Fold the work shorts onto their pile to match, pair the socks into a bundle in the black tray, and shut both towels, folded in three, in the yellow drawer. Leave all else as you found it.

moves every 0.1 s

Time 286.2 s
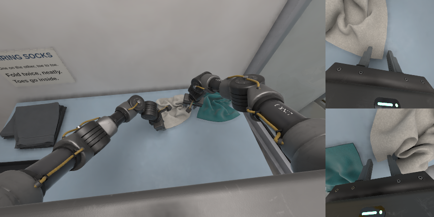C556 R546703384500598522403495523041e570598326 L503703351532594512523505403041e441621296 E494556

R500515500501500500500 L500515499
hold
R500500500
hold
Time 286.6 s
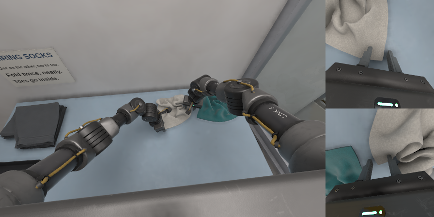C556 R546707384500597523403495523041e567600324 L503706351532594513522506403041e443621296 E494556

hold
R500501500
R500502501 L500501500
L500502500
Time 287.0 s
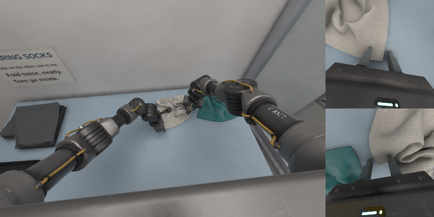C556 R546707385500597523403495523041e566601324 L503707351532594513523505403041e443621295 E494556

R500502500 L501503500
R500502500 L501503500
R500503500 L502502500
R500503501 L501502500
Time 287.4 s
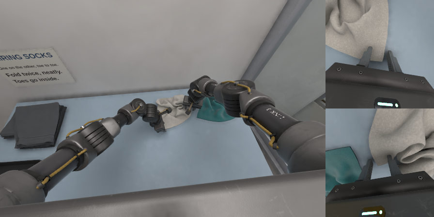C556 R546708385500597523403494523041e564602324 L504708351532594513523506403041e444621296 E494556

L501502500
R500501500 L501503500
L501503501
L501503501
